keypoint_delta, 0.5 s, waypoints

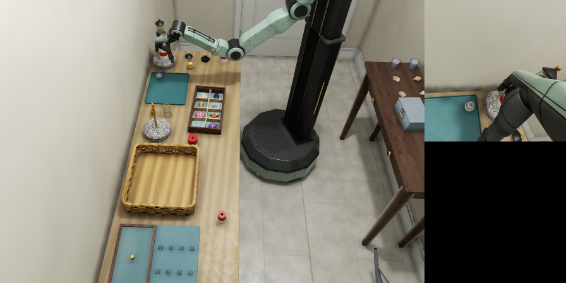R -286 1353 1714, 0 100 0, -72 0 69, 82, tips 19 -13 147, 20 125 148, 8 52 90, -13 48 79. Base. Camera 1522, 0 79 62, 100 0 0

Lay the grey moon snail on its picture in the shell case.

R501536500496500503502500497t500500500i500500500m500500500r500500500 B500500500
